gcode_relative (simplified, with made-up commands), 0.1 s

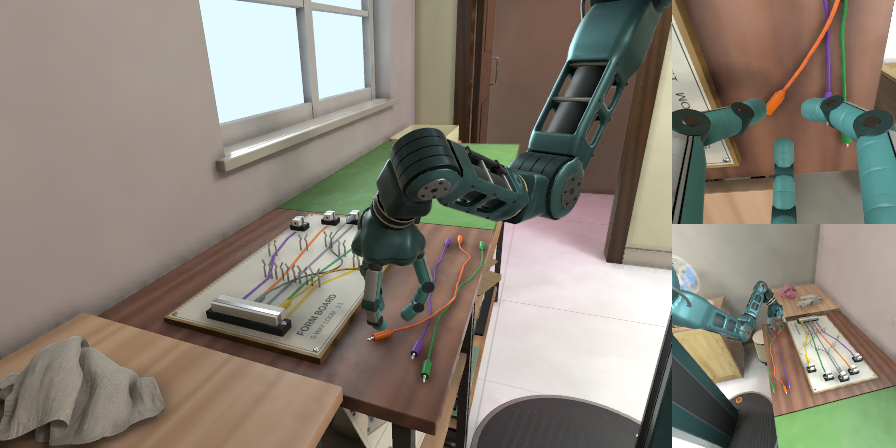R 284 400 51, 1 1 -100, -91 42 -1, 35, tips 0 -26 153, 22 13 153, -22 13 153. Base. Camera 11 852 400, 58 -73 -37, -80 -60 -7

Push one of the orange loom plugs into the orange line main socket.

G91 G1 X0.5 Y-0.5 Z-9.1 A-0.4 B0.3 C-0.5 S27.9
M100 (thumb) 0.0 5.1 -0.1
M100 (index) -5.4 -3.1 -0.1
M100 (middle) 4.1 -2.9 -0.4
